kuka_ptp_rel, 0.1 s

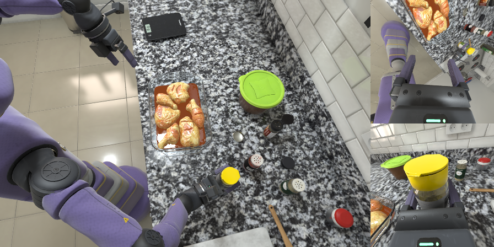R joints 59 93 -113 96 -58 -62 -20, 322 -496 150, 89 -45 -1, -45 -89 0, 54. L joints 134 10 -111 75 141 -69 64, 369 -68 363, 8 -39 -92, 13 -91 40, 68. Torso joints 481. Camera 141 -431 828, 34 22 -92, 57 -82 1

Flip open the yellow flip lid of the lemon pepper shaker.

R: PTP_REL {A1 0.14, A2 0.96, A3 1.34, A4 2.87, A5 -3.16, A6 2.02, A7 -0.51}
R: GRIP(43.7)
L: PTP_REL {A1 -1.44, A2 1.68, A3 -0.08, A4 4.77, A5 -1.22, A6 7.80, A7 2.94}
